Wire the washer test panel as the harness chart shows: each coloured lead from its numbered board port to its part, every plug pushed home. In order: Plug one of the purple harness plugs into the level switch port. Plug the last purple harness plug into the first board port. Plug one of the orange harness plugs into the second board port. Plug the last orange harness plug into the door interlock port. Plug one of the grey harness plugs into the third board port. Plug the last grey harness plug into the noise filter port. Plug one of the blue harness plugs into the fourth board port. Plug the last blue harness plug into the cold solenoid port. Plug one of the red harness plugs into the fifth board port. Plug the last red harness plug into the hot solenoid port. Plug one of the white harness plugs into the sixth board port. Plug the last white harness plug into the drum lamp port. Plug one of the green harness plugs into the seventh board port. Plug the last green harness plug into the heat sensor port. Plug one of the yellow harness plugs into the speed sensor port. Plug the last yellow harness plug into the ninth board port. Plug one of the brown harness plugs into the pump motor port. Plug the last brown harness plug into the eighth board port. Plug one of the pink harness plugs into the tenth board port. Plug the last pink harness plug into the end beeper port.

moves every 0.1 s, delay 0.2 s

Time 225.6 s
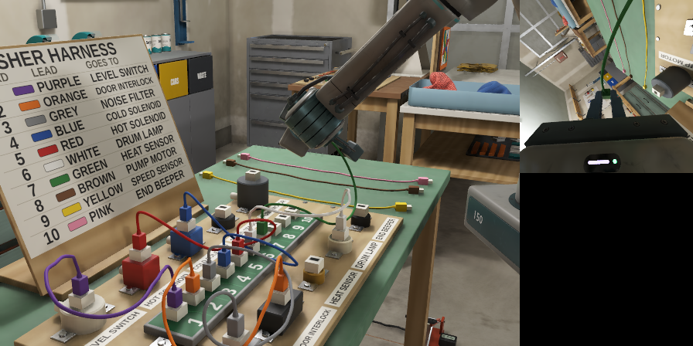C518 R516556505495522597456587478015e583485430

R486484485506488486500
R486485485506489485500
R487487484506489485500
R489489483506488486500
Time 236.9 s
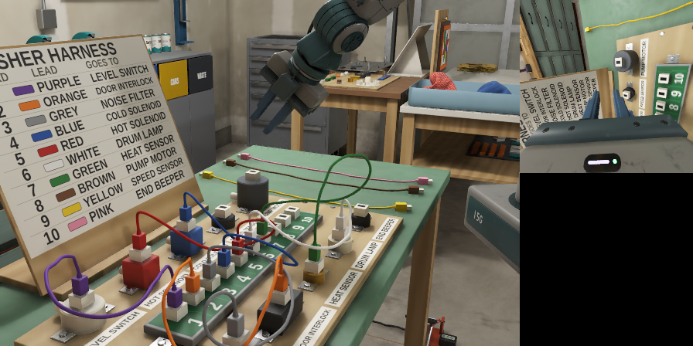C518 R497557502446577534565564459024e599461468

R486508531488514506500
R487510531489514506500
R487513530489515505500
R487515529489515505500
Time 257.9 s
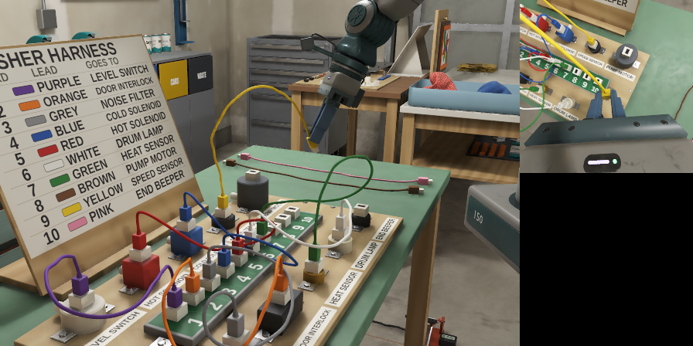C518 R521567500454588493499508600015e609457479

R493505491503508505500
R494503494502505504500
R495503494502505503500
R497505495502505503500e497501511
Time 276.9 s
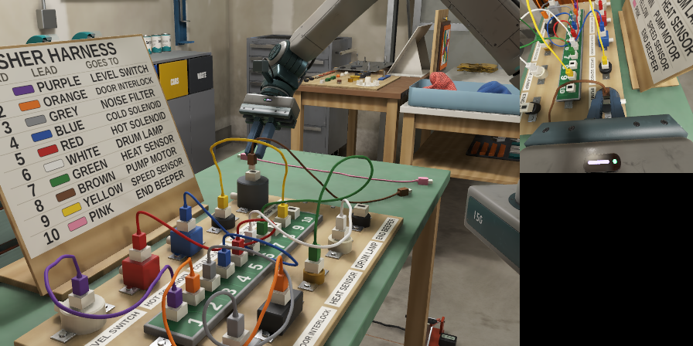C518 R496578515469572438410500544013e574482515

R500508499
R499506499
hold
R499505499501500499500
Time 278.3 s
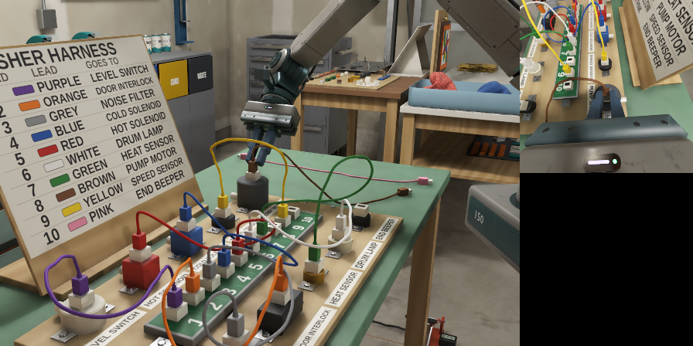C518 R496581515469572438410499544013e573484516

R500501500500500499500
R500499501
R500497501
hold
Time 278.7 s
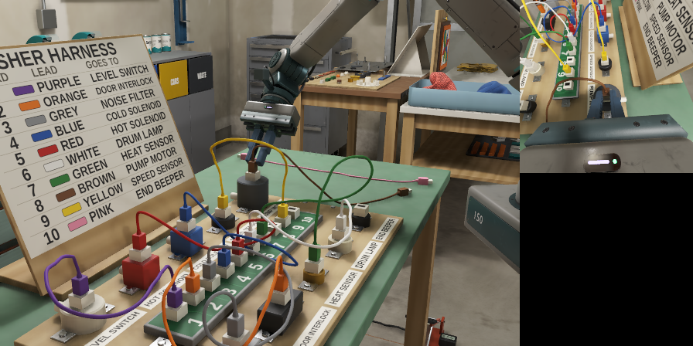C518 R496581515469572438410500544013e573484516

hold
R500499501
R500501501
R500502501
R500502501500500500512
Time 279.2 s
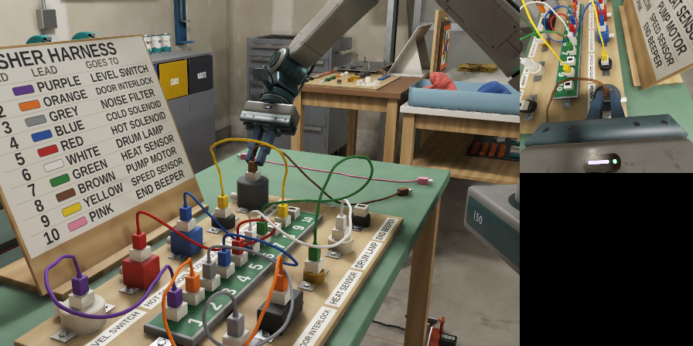C518 R496581515470573438410500544013e573484516

hold
hold
R500500499
hold
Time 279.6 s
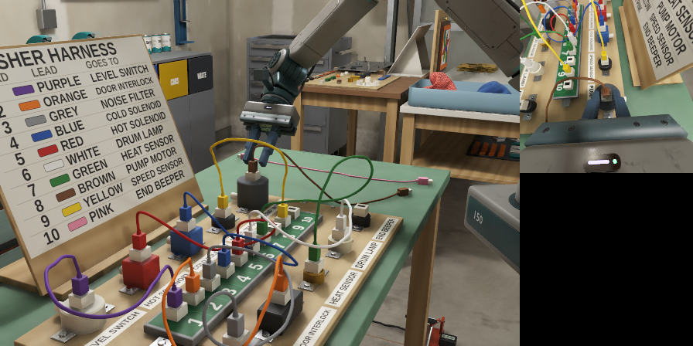C518 R496581516470572438410500544025e572484516

R501498501
R502494504
R503488507
R505482509
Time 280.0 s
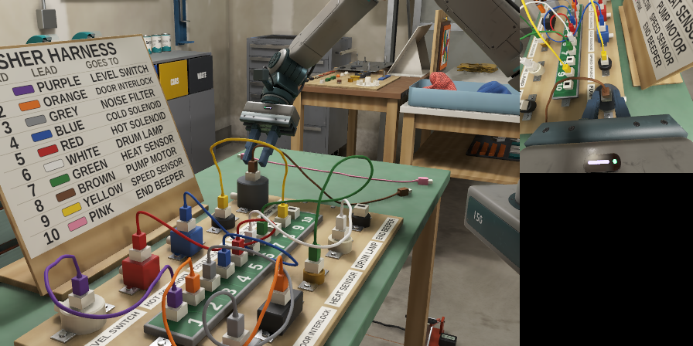C518 R496580516470573438410500544025e573483516

R507476512
R510471515501501499500
R515469515503502497500
R520469514505502495500
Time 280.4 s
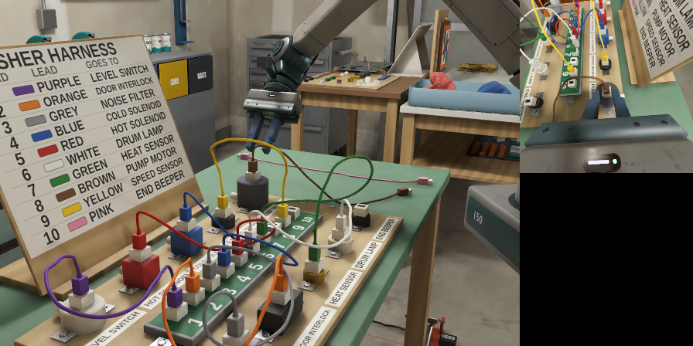C518 R499572520470573439410500544025e577479515

R525472511508503493500
R528477510510504491500
R532485507511505489500
R535493506513506488500
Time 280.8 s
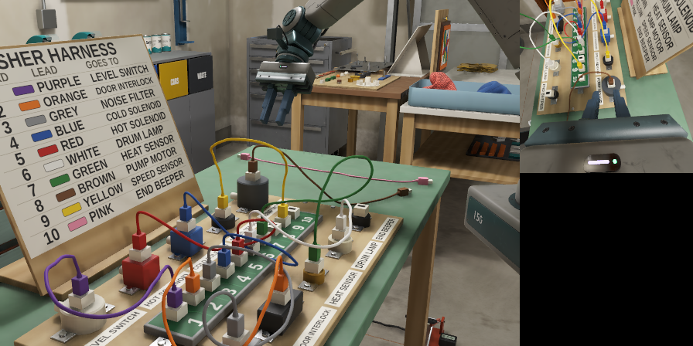C518 R508560526473580447412503548025e586471508

R536502506514506487500
R536508505514506487500
R536516505514506487500
R536520505514506487500
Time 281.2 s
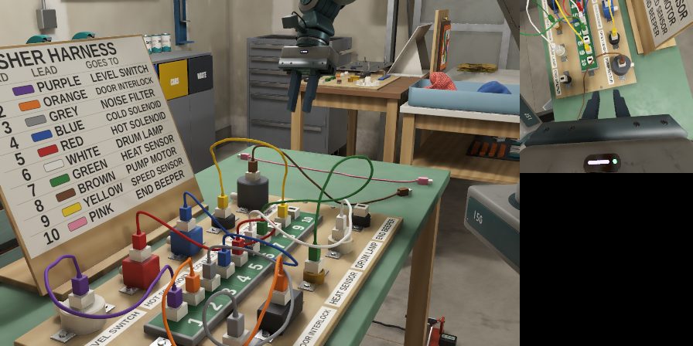C518 R522557529484592465418507557025e594464499

R536523505514506487500
R536523505514506487500
R537523505514506487500
R537523505514506487500
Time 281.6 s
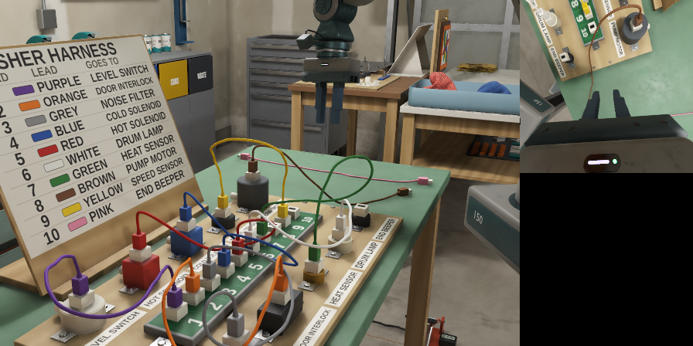C518 R537566531499599486425509566025e597462494

R536522505514506486500
R536522505514506486500
R537522505514506487500
R537521505514506487500
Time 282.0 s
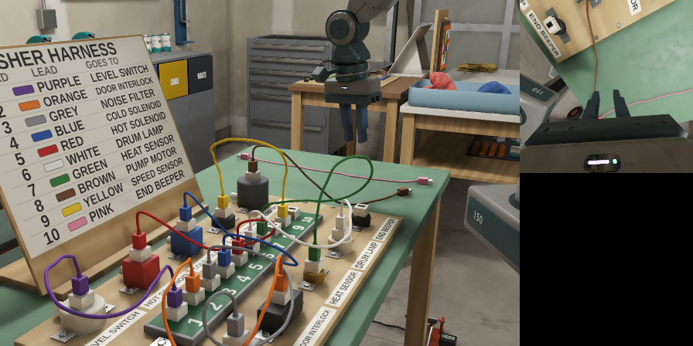C518 R553575534518598505433508574025e596462489

R534519504513506488500e484506493
R530517504512505489500
R526514503510504491500
R520511502508503493500
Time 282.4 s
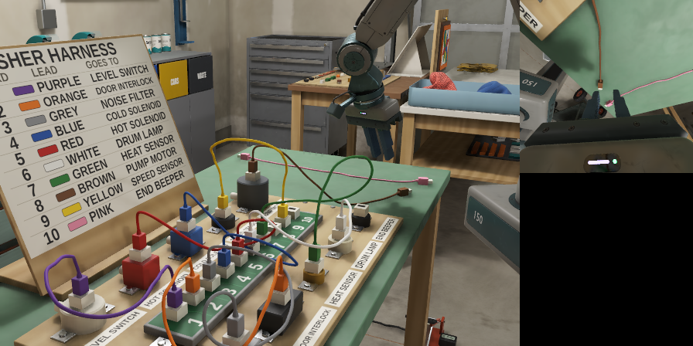C518 R568584536536591521441504581025e589464486

R514507501506503495500
R508504501503502497500
R504502500
hold
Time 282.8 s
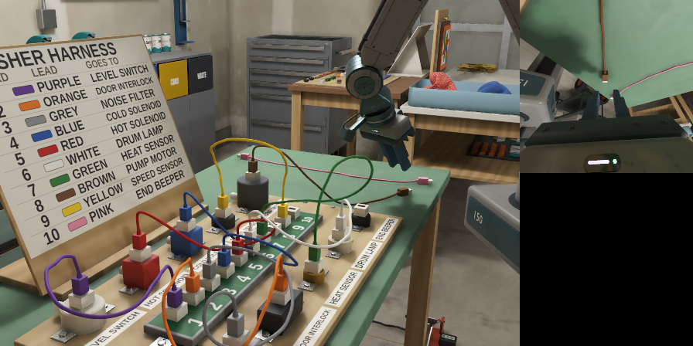C518 R575588537545585529445500584025e584467483

R500500500
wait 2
R500502500501501498500
R501505501503502496500
R501510501505503493500
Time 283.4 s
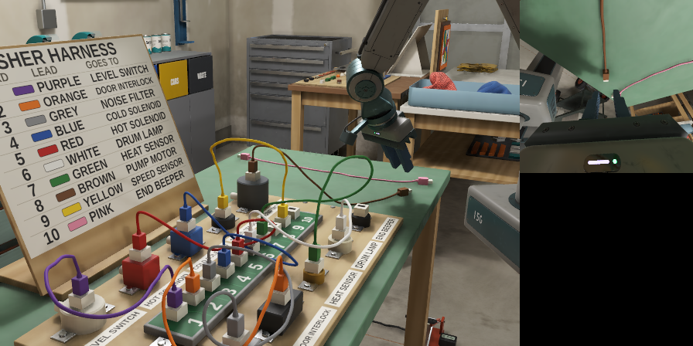C518 R576589537546584529446500584025e583467483

R501514501506504490500
R501516501505504490500
R501517501504504492500
R501516501503503496500
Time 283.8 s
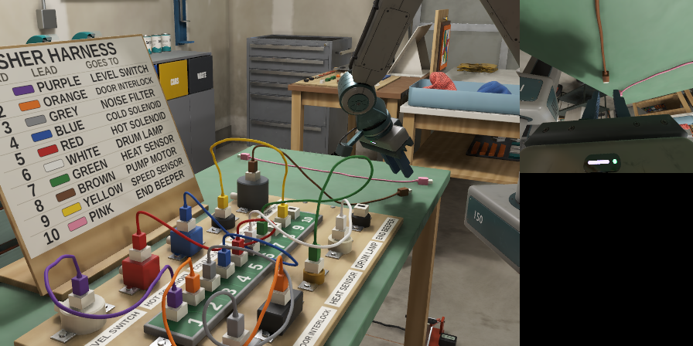C518 R576593537556576532450500587025e571476481

R501516501
R500513500
R500510500500500500500
R500505500
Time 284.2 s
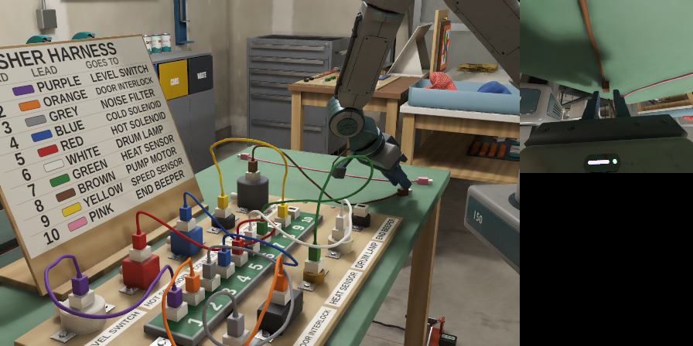C518 R577600538562572533453500588025e563483481

R500502500
hold
R500500500500500500475
hold
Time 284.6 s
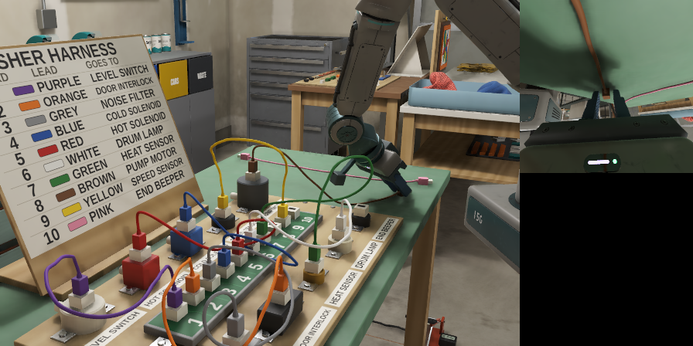C518 R577602537562572533453500588025e562484481

hold
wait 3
R500498500
R500495500
R500490500
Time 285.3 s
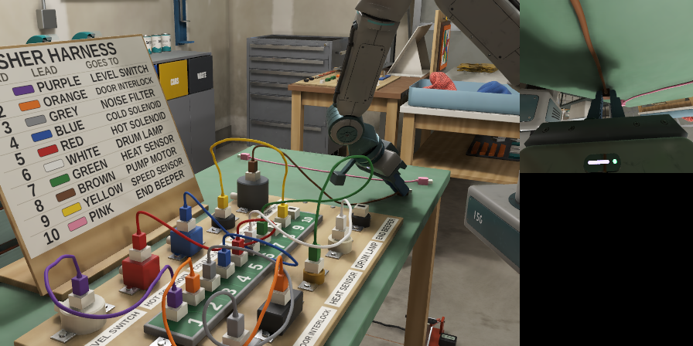C518 R576602538562572533453500588013e562484481

R500486500
R497481497499499501500e518483502
R494477494497499503500e524478502
R490473490495499505500e530475501
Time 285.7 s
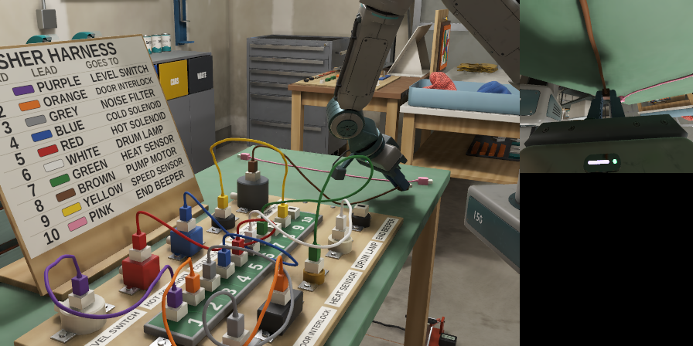C518 R576598537561572533453500588013e567479480

R485472486494498507500
R479472481492497509500
R474472476490497511500
R471472473488497512500
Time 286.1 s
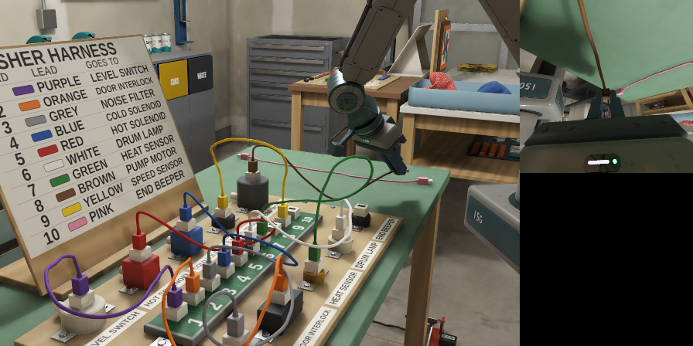C518 R571586532554579529450502587013e581468481

R470472471487497513500
R469472471487496514500
R468472470487496514500
R468472470487497514500
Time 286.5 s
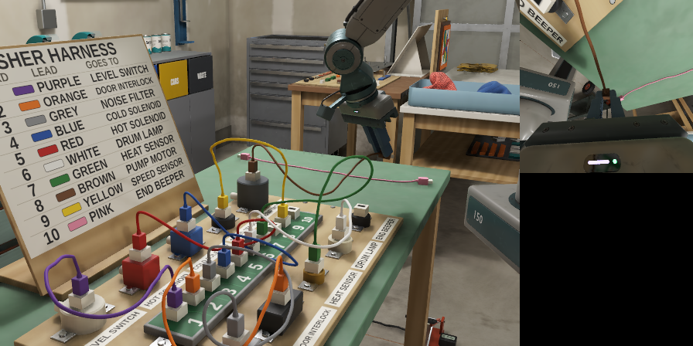C518 R559574521537591516445507583013e597461481

R468472470487497514500
R469472470487496514500
R469472470487496514500
R469475471487496514500
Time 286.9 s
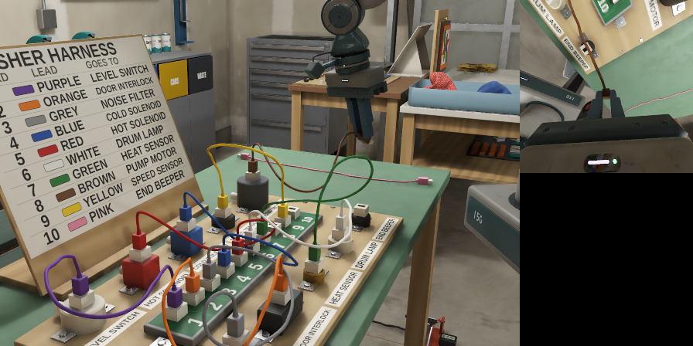C518 R546562508517599500439511578013e606457482

R469480472487496514500
R469489473487495514500
R470498474487494513500
R471508476488494513500
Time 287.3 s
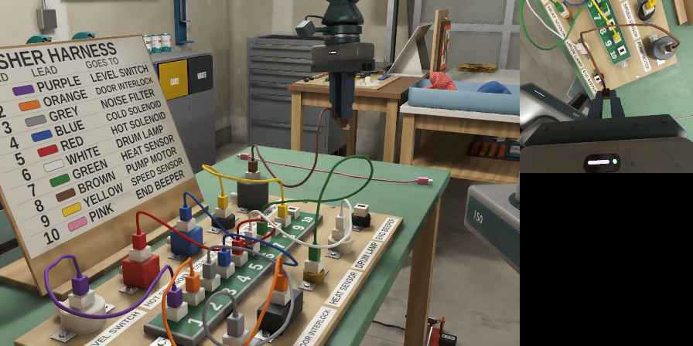C518 R533552495498598482431512572013e609457482

R472517478488493513500
R473524479488492513500
R473528480488492513500
R474531480489492513500
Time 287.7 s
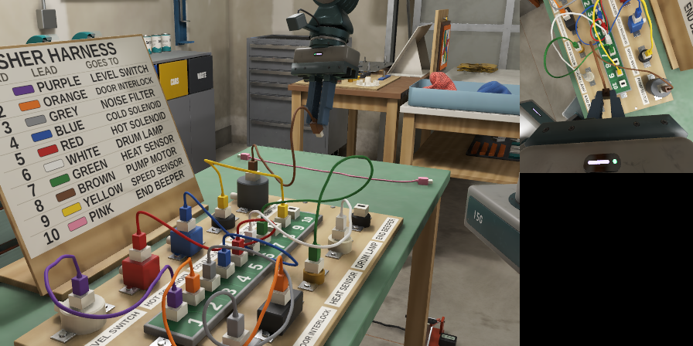C518 R521556485483592464422510562013e601459483

R475531480489492513500
R477531482490493512500
R481530485491494510500
R486529489493496508500
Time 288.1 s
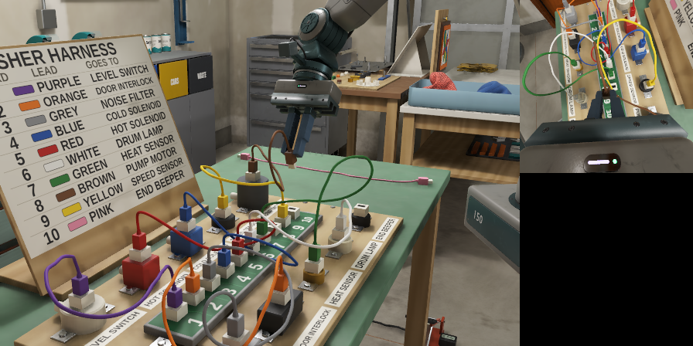C518 R510569476473580447414505550013e587465488

R490527492495497505500
R494522495497498503500
R497517497498499502500
R499512499
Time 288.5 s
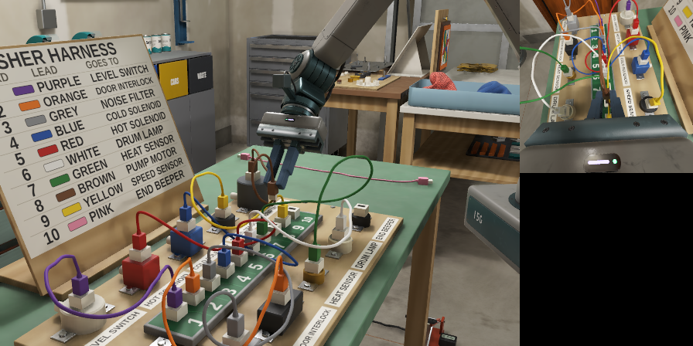C518 R504580471469572438411500545013e577472492

R500507500
R501503500
R501501500
hold
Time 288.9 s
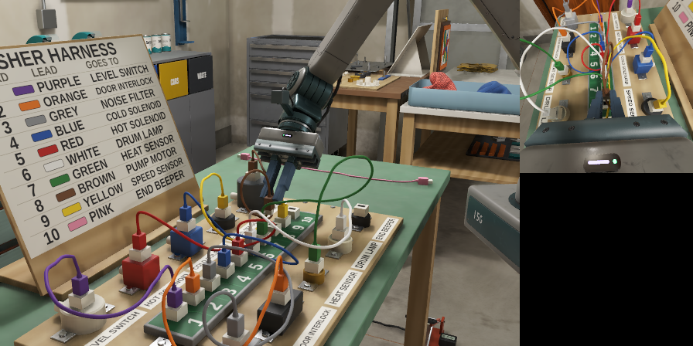C518 R503584471468570437410500544013e574474493

hold
R502499499
R506498498499500500500
R511498497
R514499497499500500500
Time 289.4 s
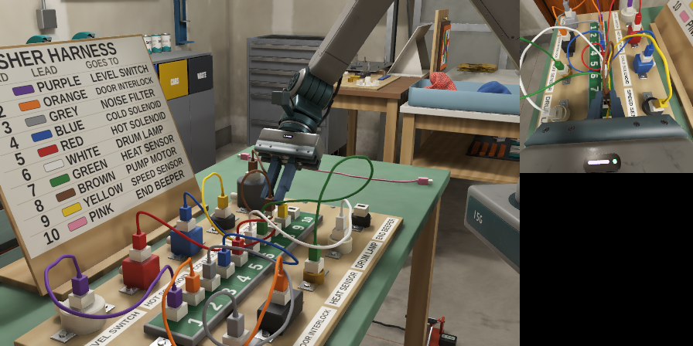C518 R504584471468570436410500545013e575474493

R512500498
R508500499
R504500499
hold
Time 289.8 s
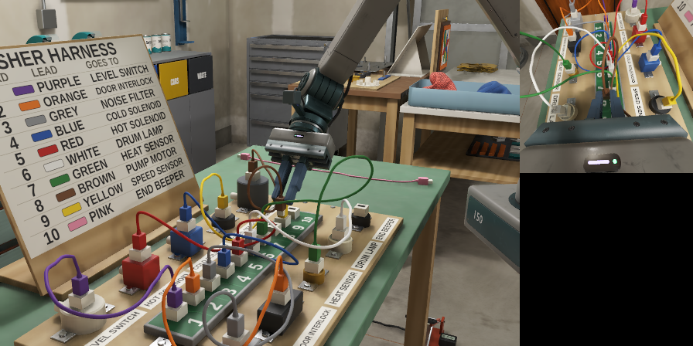C518 R509584470468570436410500545013e577472493

hold
hold
hold
hold
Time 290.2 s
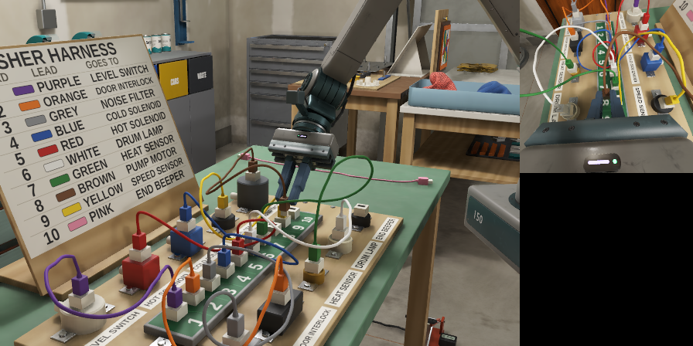C518 R509584469468570436410500545013e578472493

hold
R498503502499500501500
R496505504
R493507507
